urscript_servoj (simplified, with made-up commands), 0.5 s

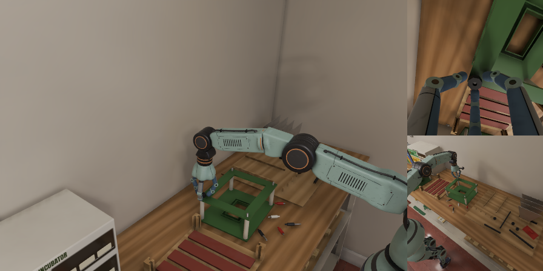R joints -6 66 33 -1 75 -166, 704 80 954, 4 0 -100, -99 13 -4, 34, tips 0 -25 147, 21 12 147, -22 12 146. Torso joints 311. Base. Camera 70 955 1739, 53 -73 -44, -80 -60 2
servoj([-0.1132, 1.1459, 0.5679, -0.0110, 1.3034, -2.8966])
rq_move(195)
set_thumb([0.000, -0.025, 0.147])
set_index([0.021, 0.012, 0.147])
set_middle([-0.022, 0.012, 0.146])
set_torso([0.311])
set_base([0.000, 0.000, 0.0000])

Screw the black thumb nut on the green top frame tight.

servoj([-0.1129, 1.1430, 0.5738, -0.0111, 1.3005, -2.8984])
rq_move(241)
set_thumb([0.000, -0.011, 0.143])
set_index([0.006, 0.004, 0.142])
set_middle([-0.009, 0.004, 0.142])
